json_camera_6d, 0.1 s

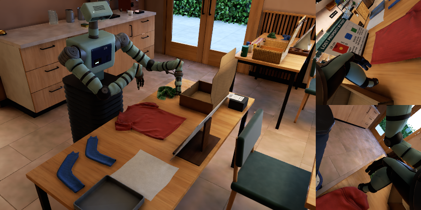R -132 -135 1866, -3 87 50, 29 -47 83, 37, tips 13 15 105, 18 64 105, 4 64 105. L 140 -88 1821, -2 87 50, -15 -50 86, 36, tips 13 -15 104, 18 -63 105, 3 -64 105. Base. Camera 968, 2 -87 -50
{"right": {"position": [-0.132, -0.135, 1.866], "rotation": [-0.957, -0.168, 0.237, 0.289, -0.471, 0.834], "gripper": 0.037, "thumb": [0.013, 0.015, 0.105], "index": [0.018, 0.064, 0.105], "middle": [0.004, 0.064, 0.105]}, "left": {"position": [0.140, -0.088, 1.821], "rotation": [-0.989, 0.053, -0.139, -0.147, -0.497, 0.855], "gripper": 0.036, "thumb": [0.013, -0.015, 0.104], "index": [0.018, -0.063, 0.105], "middle": [0.003, -0.064, 0.105]}, "base": [0.000, 0.000, 0.000]}

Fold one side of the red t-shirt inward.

{"right": {"position": [-0.132, -0.135, 1.866], "rotation": [-0.957, -0.168, 0.237, 0.289, -0.471, 0.834], "gripper": 0.037, "thumb": [0.013, 0.014, 0.105], "index": [0.018, 0.063, 0.105], "middle": [0.004, 0.065, 0.105]}, "left": {"position": [0.141, -0.088, 1.821], "rotation": [-0.989, 0.053, -0.140, -0.147, -0.497, 0.855], "gripper": 0.036, "thumb": [0.013, -0.015, 0.104], "index": [0.018, -0.063, 0.106], "middle": [0.003, -0.064, 0.105]}, "base": [0.000, 0.001, -0.005]}
